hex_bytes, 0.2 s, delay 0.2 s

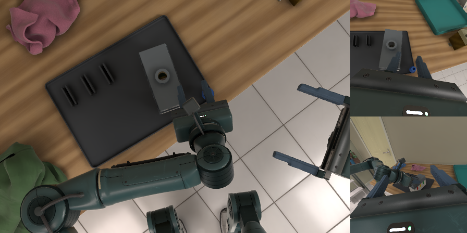R 203 642 28, -93 7 36, 36 -2 93, 110. L 43 809 105, -15 66 73, 98 -1 21, 41. Base. Camera 968, 1 100 6, 100 -1 0

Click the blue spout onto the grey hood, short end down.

80080080080080080000069B89D8B87C07FE840A05800800800
